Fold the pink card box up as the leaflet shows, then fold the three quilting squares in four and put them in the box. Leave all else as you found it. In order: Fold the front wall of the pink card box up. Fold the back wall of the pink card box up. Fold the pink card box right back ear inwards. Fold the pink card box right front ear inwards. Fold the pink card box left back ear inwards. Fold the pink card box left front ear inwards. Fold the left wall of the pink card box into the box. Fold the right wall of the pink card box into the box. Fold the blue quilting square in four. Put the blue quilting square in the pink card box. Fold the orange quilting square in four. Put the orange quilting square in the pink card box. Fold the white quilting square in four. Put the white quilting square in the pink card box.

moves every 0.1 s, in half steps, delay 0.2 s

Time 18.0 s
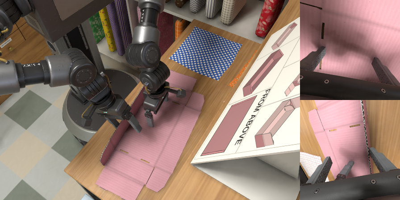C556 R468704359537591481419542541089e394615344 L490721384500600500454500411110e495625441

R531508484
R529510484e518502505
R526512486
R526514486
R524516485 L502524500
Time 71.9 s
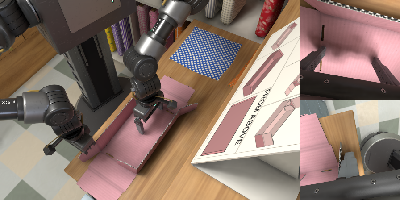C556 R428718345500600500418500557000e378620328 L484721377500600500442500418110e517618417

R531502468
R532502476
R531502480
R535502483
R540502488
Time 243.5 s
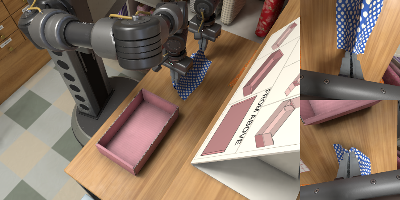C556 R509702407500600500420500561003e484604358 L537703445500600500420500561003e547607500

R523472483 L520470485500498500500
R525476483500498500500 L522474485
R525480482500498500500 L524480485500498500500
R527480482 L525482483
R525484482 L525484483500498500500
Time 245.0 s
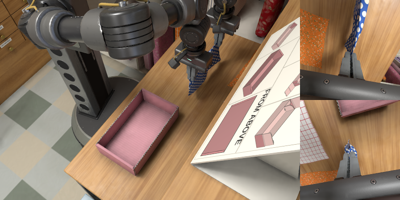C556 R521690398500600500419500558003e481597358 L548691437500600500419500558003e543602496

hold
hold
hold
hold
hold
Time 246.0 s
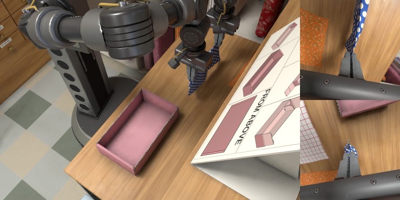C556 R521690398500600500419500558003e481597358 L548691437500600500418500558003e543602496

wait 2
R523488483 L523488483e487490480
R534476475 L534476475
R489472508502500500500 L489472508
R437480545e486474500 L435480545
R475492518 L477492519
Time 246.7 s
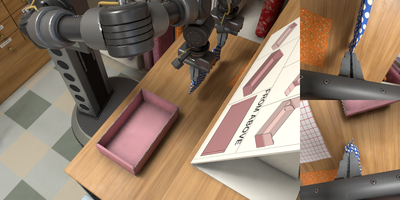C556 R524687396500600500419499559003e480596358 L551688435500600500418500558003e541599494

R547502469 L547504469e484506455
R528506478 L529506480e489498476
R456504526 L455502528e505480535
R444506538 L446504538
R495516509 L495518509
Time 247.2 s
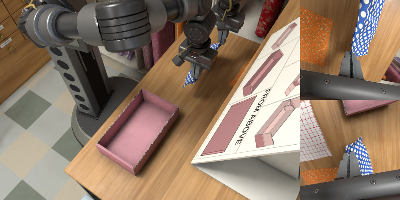C556 R520688398499600501419499559003e479594358 L548688437499600501418499558003e542597497

R529526482 L531528482
R530524476
R512510488
L498496502
hold
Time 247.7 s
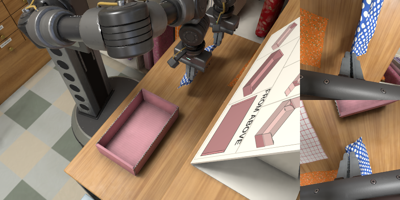C556 R521691398499600501419499558003e481597358 L549692436499600500418499558003e542600495

hold
hold
hold
hold
L498498502
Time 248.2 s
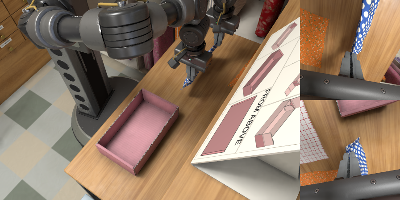C556 R521691398500600501419499558003e480597358 L549691437500600500418500558003e542600495

L498498500
hold
hold
hold
hold
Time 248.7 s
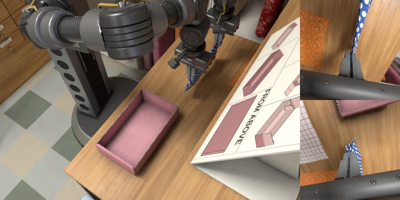C556 R521690398500600500419500558003e480597358 L548691437500600500418500558003e542600495

L500500500
hold
hold
hold
hold
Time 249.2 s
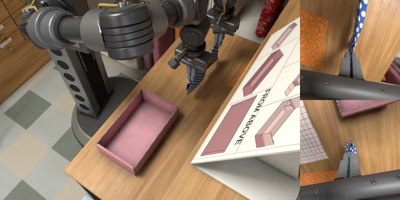C556 R521690398500600500419500558003e480597358 L548691437500600500418500558003e542600495

hold
hold
hold
hold
hold
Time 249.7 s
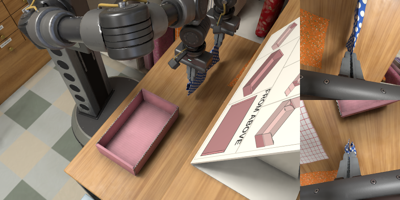C556 R521690398500600500419500558003e480597358 L548691437500600500418500558003e542600495

hold
hold
hold
hold
hold
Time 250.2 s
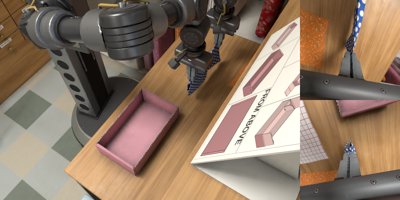C556 R521690398500600500419500558003e480597358 L548691437500600500418500558003e542600495

hold
hold
hold
hold
hold
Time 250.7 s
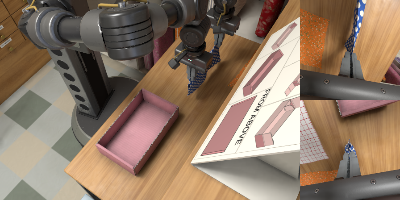C556 R521690398500600500419500558003e480597358 L548691437500600500418500558003e542600495

hold
hold
hold
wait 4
R527486482 L527484482
R541472472 L541470472
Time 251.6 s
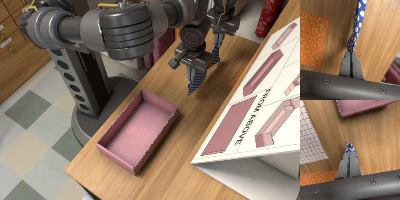C556 R521690398500600500419500558003e480597358 L548691437500600500418500558003e542600495

R493464505 L491464505
R414468560e480466501 L412470560
R400474572 L400476572
R491492509 L492492511e494486499
R593516435 L591516435e471504421
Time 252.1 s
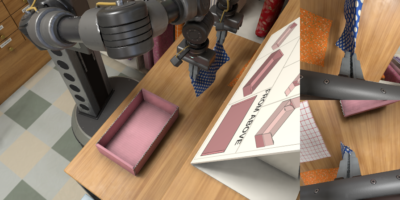C556 R516685402500600500419500558003e478592358 L543685440500600500418500558003e542595501

R603526420 L603524422e471508421
R504510488 L505508491e496492501
R396480575 L398480574e519472578
R399470578 L401470578e520482570
R501492504 L501492504
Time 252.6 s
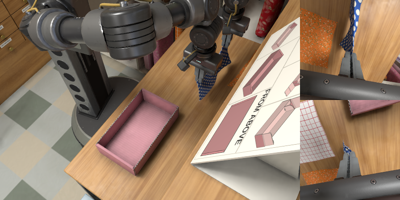C556 R523687396499600502419498559003e478593358 L550687434499600501418498558003e540593498

R605518423 L602520424e479532410
R592528425 L592528429e482518433
R485510504 L487508506e503488521
R384476588e480468499 L384476588e523474588
R406478577 L406480575e520494558
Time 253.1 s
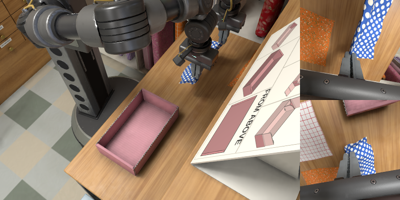C556 R525688394498600502419497559003e479595358 L552688433498600502418498558003e539595493

R493518505 L495518505
R552542453 L552540453
R559544446 L560542448
R534534475 L536536477
hold
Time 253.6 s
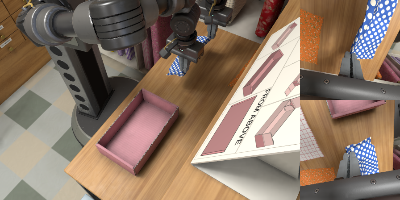C556 R519689398500600501419499558003e480597358 L547689436500600500418500558003e541599495

hold
hold
R496500497
hold
hold
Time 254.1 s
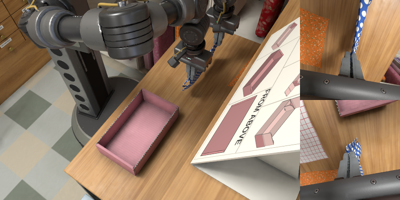C556 R520689399501600500419500558003e480598358 L547690437501600499418501558003e542599495

R502500502 L501500504
R502498502 L500498502
R504504499 L504502499
hold
hold
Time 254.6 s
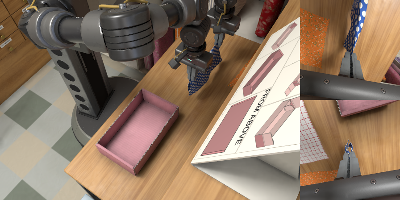C556 R521690398500600500419500558003e481598358 L549691437500600500418500558003e542600495

R500498500
hold
hold
hold
hold
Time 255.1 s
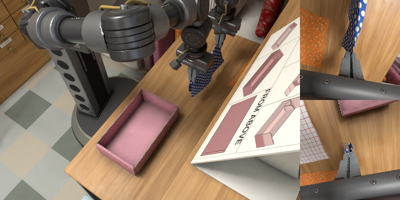C556 R522691398500600500419500558003e481598358 L549691437500600500418500558003e542600495

hold
hold
hold
hold
hold
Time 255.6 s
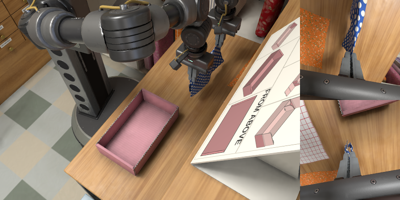C556 R522691398500600500419500558003e481598358 L549691437500600500418500558003e542600495

hold
hold
hold
hold
hold
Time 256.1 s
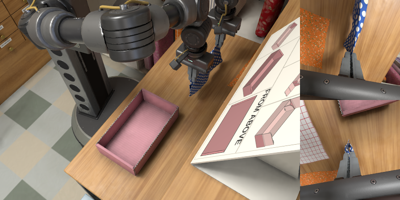C556 R522691398500600500419500558003e481598358 L549691437500600500418500558003e542600495

hold
hold
hold
hold
hold
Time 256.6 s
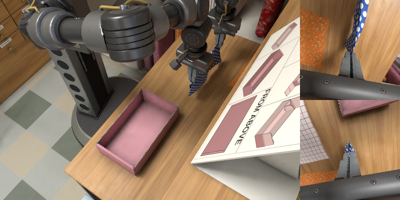C556 R522691398500600500419500558003e481598358 L549691437500600500418500558003e542600495

hold
hold
hold
hold
hold
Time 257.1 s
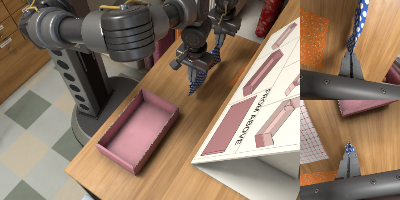C556 R522691398500600500419500558003e481598358 L549691437500600500418500558003e542600495

hold
hold
hold
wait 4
R505500507505500495500 L498500500498500502500
R508500513512500490500 L496500497495500503500
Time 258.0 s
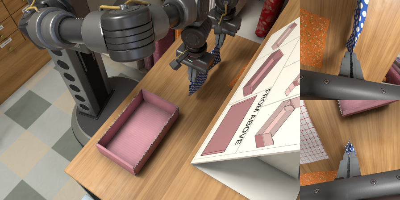C556 R522691398500600500419500558003e481598358 L549691437500600500418500558003e542600495

R511500518520500487500 L497500495493500505500
R513500518522500485500 L497500493491500507500
R517500521525500483500 L495500493489500508500
R517500525525500482500 L495500493489500508500
R517500525525500482500 L497500495489500506500
